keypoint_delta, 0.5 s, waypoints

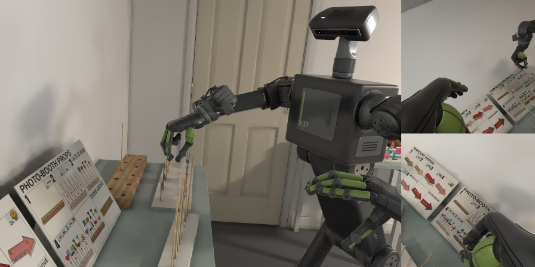R -52 308 938, -19 97 -17, -94 -23 -27, 6, tips 14 33 124, 16 58 126, 4 51 122, -10 40 66, -22 38 59. L 246 264 549, -74 62 28, 58 79 -21, 96, tips 15 12 123, 21 -106 124, 4 -106 125, -13 -107 122, -28 -104 102. Base. Camera 1371, 2 24 97, 100 -8 0

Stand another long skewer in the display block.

R528486459504502503496500500t500500500i500499500m500500499r500500500l500500500 L500500500500499502500499501 B500500500
